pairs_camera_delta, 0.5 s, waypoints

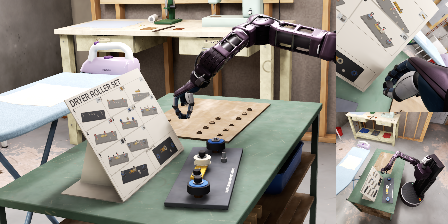R 54 10 1791, 5 96 27, -88 -9 46, 12, tips 12 27 105, 21 51 106, 5 53 105, -8 35 47, -18 35 43. Base. Camera 609, -5 -96 -27

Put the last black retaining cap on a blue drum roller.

position x=-5 y=+14 z=-74 rotation rx=-0.8 ry=-8.1 rz=-2.2 grip=-12 thumb thumb_x=+1 thumb_y=+13 thumb_z=-4 index index_x=-2 index_y=-8 index_z=-2 middle middle_x=+0 middle_y=-5 middle_z=-2 ring ring_x=+0 ring_y=+1 ring_z=-1 little little_x=+0 little_y=+0 little_z=+0 | base forward=+0 left=+0 turn_left=+0.0
